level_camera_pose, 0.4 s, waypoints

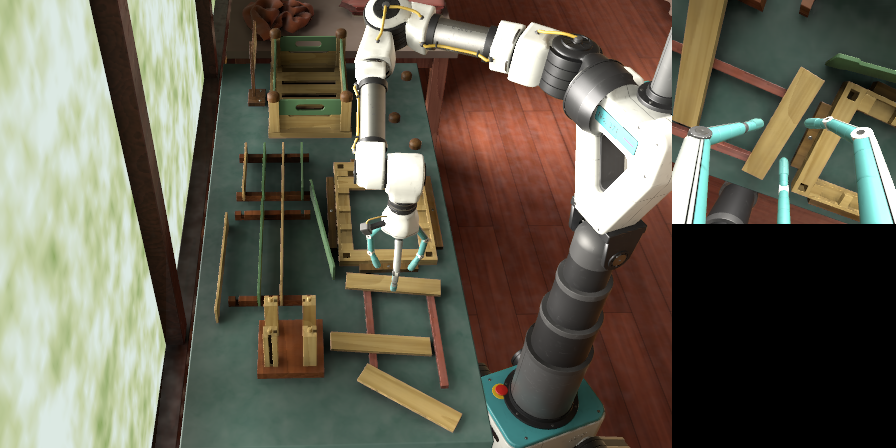R 159 1281 1135, 0 100 0, 8 0 100, 71, tips 0 -42 200, 36 21 200, -37 20 199. Base. Camera 1328, 2 71 71, 100 -2 0
R540820534500600500508500600071t500500500i500500500m500500500 B500500500

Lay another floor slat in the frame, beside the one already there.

R540827534500600500508500600071
